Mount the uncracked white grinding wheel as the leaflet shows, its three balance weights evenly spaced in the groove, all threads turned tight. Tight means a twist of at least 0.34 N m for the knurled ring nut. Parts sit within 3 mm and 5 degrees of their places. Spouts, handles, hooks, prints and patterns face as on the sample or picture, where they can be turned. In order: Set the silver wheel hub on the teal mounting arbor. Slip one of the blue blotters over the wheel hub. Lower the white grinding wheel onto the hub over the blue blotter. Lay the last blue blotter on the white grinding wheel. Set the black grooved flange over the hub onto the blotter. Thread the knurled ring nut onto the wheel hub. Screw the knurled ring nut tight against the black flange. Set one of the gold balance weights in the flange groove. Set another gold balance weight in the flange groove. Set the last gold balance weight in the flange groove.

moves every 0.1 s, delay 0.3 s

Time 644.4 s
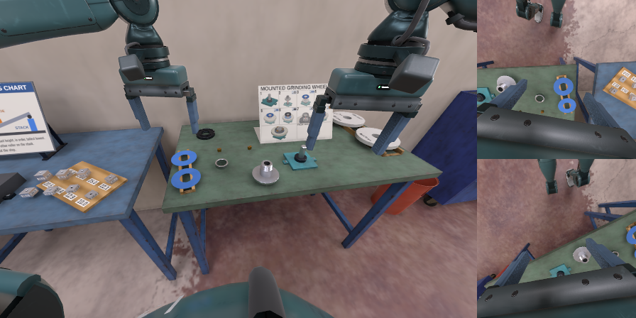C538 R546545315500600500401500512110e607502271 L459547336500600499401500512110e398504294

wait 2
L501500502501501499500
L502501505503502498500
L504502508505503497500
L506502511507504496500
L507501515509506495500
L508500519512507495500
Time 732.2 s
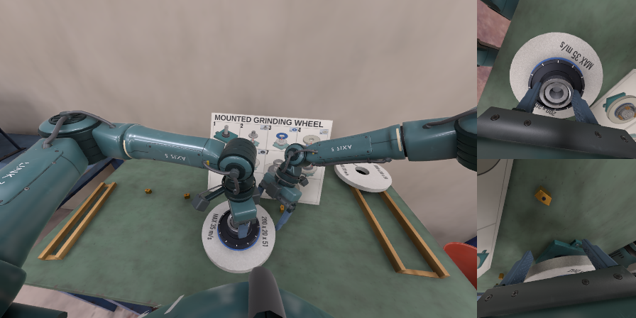C538 R518616325462588471560500420096e587528298 L499601308500600500475501597058e424541318

hold
hold
L500500500500500500510
L500500500500500500507
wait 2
L500500500501496500500
L500502499501485501500
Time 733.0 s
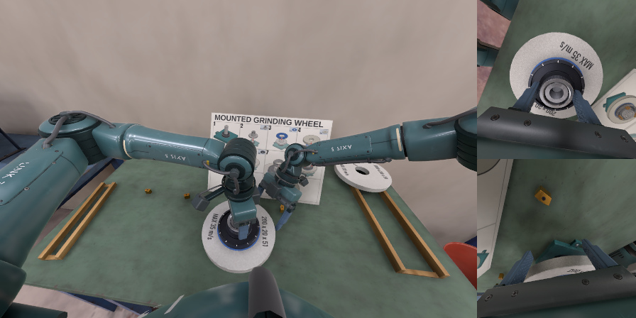C538 R518616325462588471560500420096e587528298 L499601308500600499475501597065e424541318

L500502499500471501500
L500502500500457500500
L500500500501448499500
L500500500501445499500
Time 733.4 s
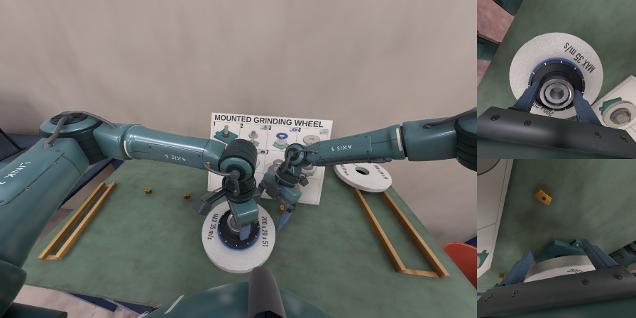C538 R518616325462588471560500420096e587528298 L499601308499600500462500592065e424541318

L500500500500445499500
L500500500500444499500e500499500
L500500500500444499500
L500500500500444499500
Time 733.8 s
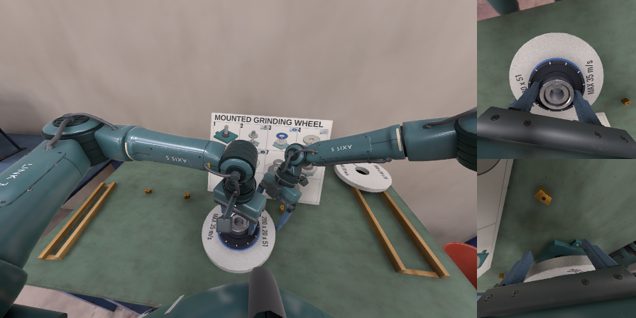C538 R518616325462588471560500420096e587528298 L499602308500600501410499543065e424542318

L500500500500444499500
L500500500500444500500
L500500500500444500500e501498501
L500500500500445499500
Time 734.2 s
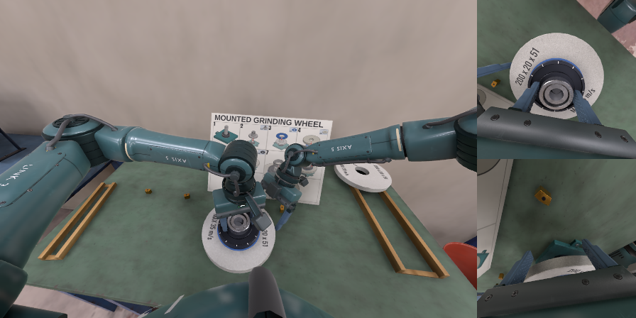C538 R518616325461588471560500420096e587528298 L499602308500600500406500465065e424543318

L500500500501444499500
L500500499501444499500
L500500500500445500500
L500500500500445499500
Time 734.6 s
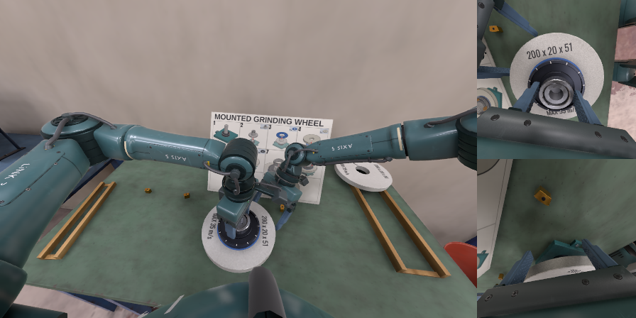C538 R517615324462588471560500420096e587528298 L499601308500600500460500408065e424542318

L500500500500444499500
L500500500500444499500
L500500500500444500500
L500501500500444500500e501500500
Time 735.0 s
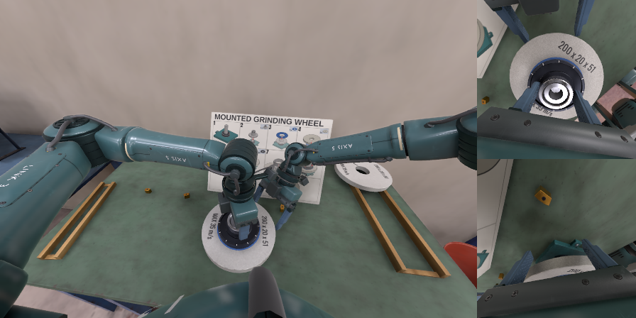C538 R518615325461588471560500420096e587528298 L499601308500600500538500408065e424543318

L500500500500445500500
L500500500501445499500
L500501500501448499500
R500500500 L500500500500457500500
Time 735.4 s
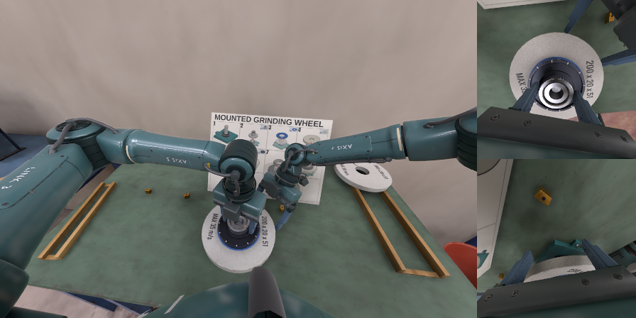C538 R518616325461588471560500420096e587528298 L499602308500600500593500463065e424545318

L500500500500470500500e502499500
L501500500500485500500
hold
hold
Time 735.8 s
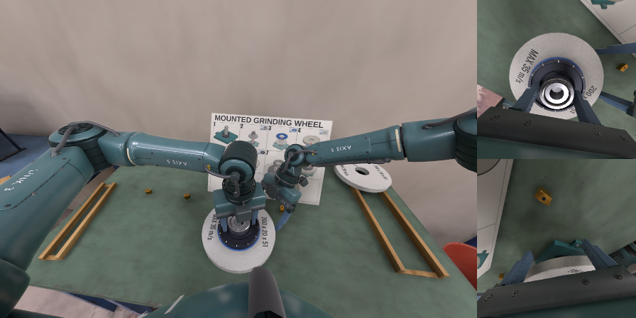C538 R518617325462588471560500420096e587528298 L499602308499600500595500530065e424546318

L500500500500500500483
hold
hold
L500499500
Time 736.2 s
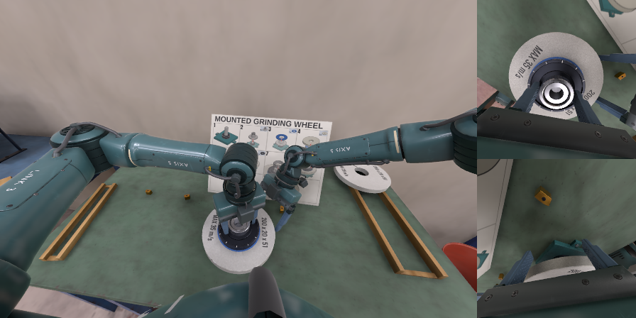C538 R518617325461588471560500420096e587529298 L499603308499600500593500537065e424547318

L500499500500505500500
L500499500500517500500
L500500500500531500500
L500500500500545500500
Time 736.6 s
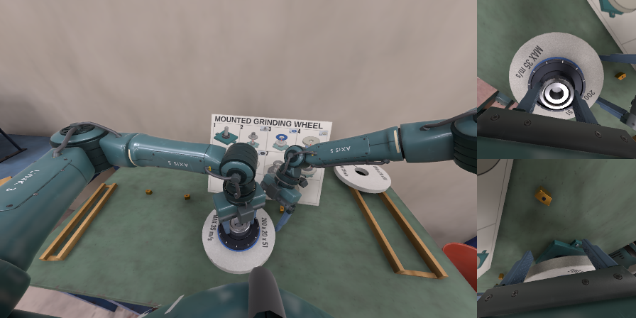C538 R518617325462588471560500420096e587529298 L499603308499600500593501537058e424547318

L500500500500553501500
L500500500500557501500
L501500500500557501500
L501500500500558501500
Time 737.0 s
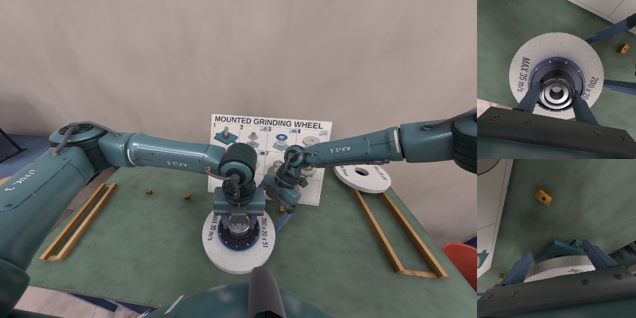C538 R518617325462588471560500420096e587529298 L499603308500600500599500488058e424546318

L501500500500557502500
L501499500500558502500
L501499500500558502500
L501499499501558501500
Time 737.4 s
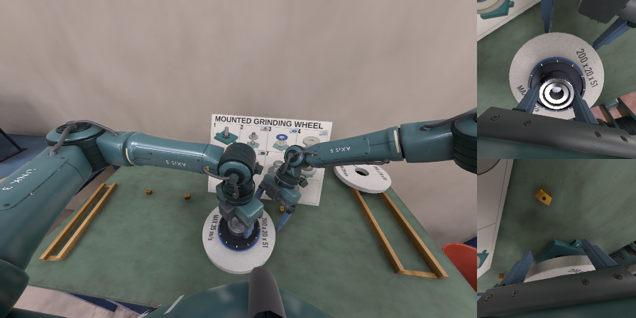C538 R518617325462588471560500420096e587529298 L499603308501600500558500419058e424546318

L502499499501558501500
L502499499501557501500
L502499499500557500500
L502499498500558500500
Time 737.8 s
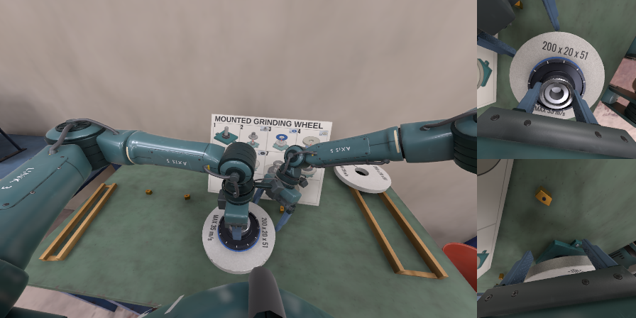C538 R518617324462588471560500420096e587529298 L498603308500600500480500402058e424545318

L501499498500559500500
L501499498500558500500
L501499498500557501500
L501499497500558501500
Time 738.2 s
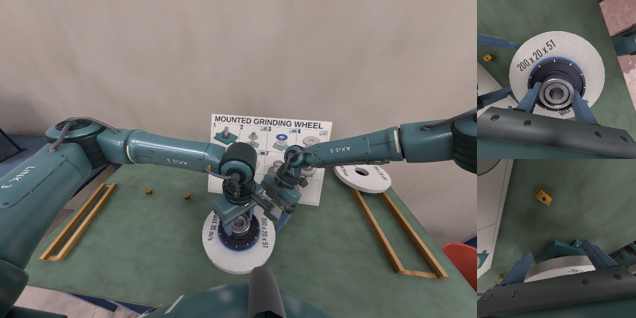C538 R518617324462588471560500420096e587529298 L499603309499600500414500449058e424544318

L500499497499558501500
L500499497499558502500
L500499498500554502500
L500499498500545502500
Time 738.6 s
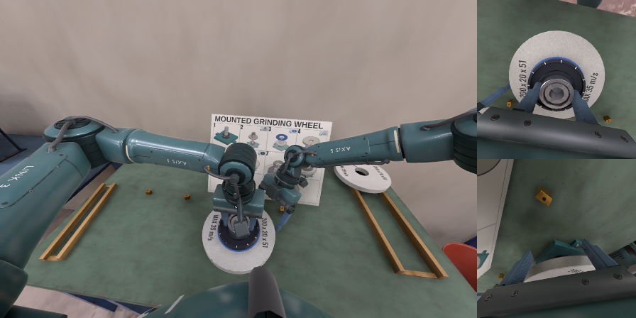C538 R518617324462588471560500420096e587529298 L499603309501600501404500528058e424543318

L499499498500531502500
L499499498500516502500
hold
hold
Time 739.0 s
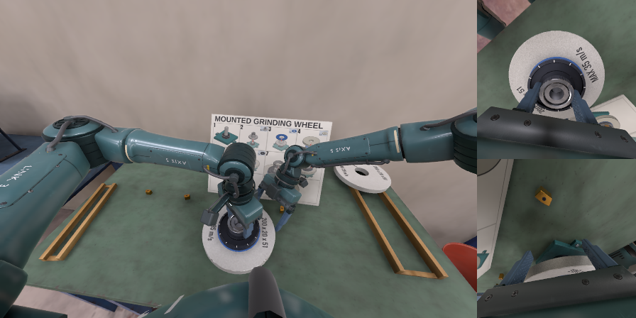C538 R518617324462588471560500420096e587529298 L499603308501600500445501584058e424543318

L500500500500500500500
hold
hold
hold
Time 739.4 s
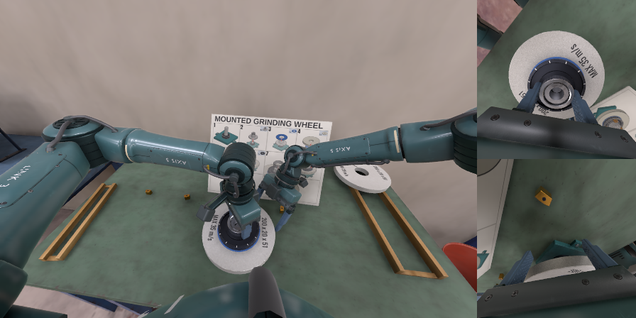C538 R518617324461588471560500420096e587529298 L499603308501600500453501588058e424543318

L500500499500500500510
L500500499500500500508
L500500500
L499500500501491501500
L499500499501479502500
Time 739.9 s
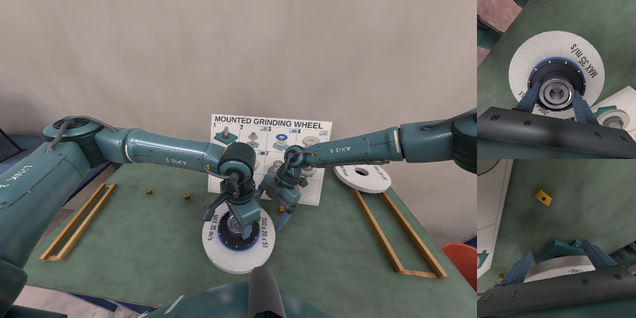C538 R518617325461588471560500420096e587529298 L499603308501600500453501588064e424543318

L500499499500465501500
L500499500500453499500
L500500500500445499500
L500501500500442499500
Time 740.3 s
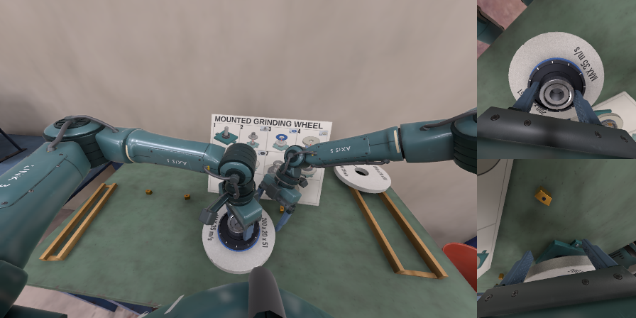C538 R518617325462588471560500420096e587529298 L499603308500600501441499581066e424543318

L500500500500442499500e499499500
L500500500500442499500
L500500500500442500500
L500500500500442500500
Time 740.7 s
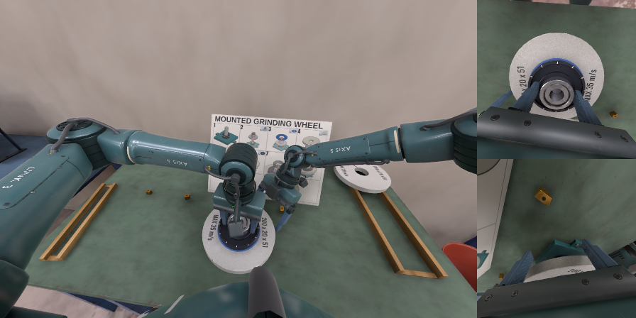C538 R518617325462588471560500420096e587529298 L499603308500600500402500520066e424545318

L500500500500443499500
L500500500501443499500
L500500500501442499500
L500500500500443499500
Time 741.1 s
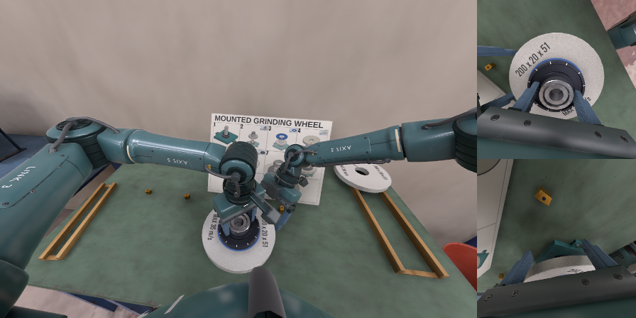C538 R518617325462588471560500420096e587528298 L499603308499600500419500441066e424544318

L500500500500443499500
L500500500500442500500
L500500500500443500500e502501500
L500500500500443499500
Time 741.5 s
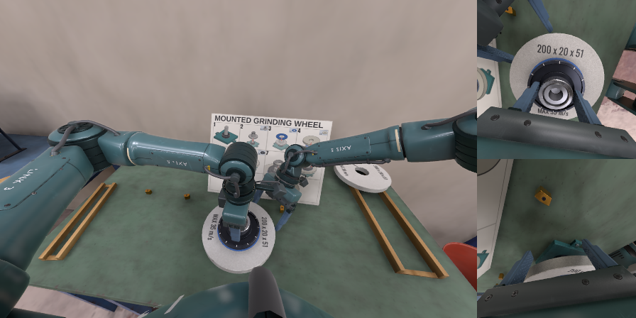C538 R518617325461588471560500420096e587529298 L499603308500600501488501401066e424546318

L500500500501443499500
L500500499500443499500
L500500500500442499500e499501500
L500500500500442500500
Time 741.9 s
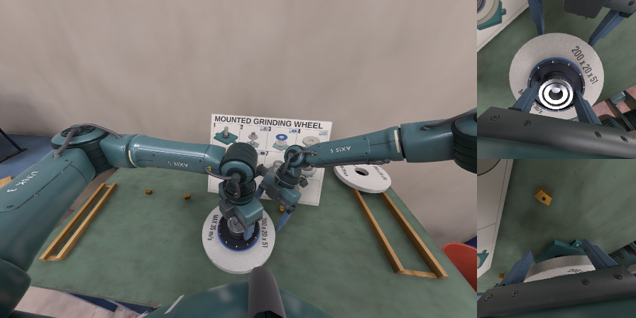C538 R518617325461588471560500420096e587529298 L499603308500600500566500425066e424548318

L500500500500449500500
L500500500500460500500
L500500500500474500500
L500500500500489500500
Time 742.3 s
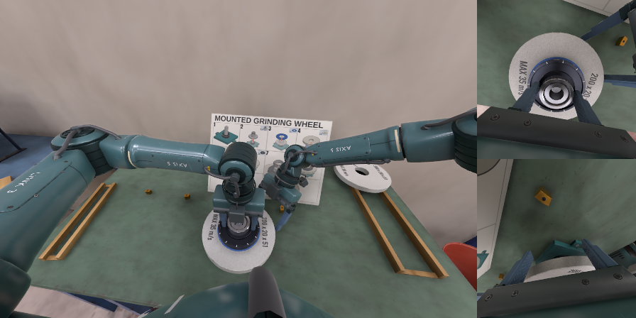C538 R518617325462588471560500420096e587529298 L499603308500600500600500498066e424548318

hold
L500500500500500500482
hold
hold
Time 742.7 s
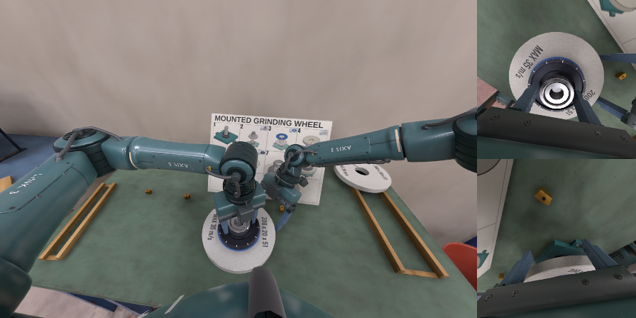C538 R518617325462588471560500420096e587529298 L499603308500600500593500538066e424549318

hold
hold
L500500500500508500500
L500500500500521500500
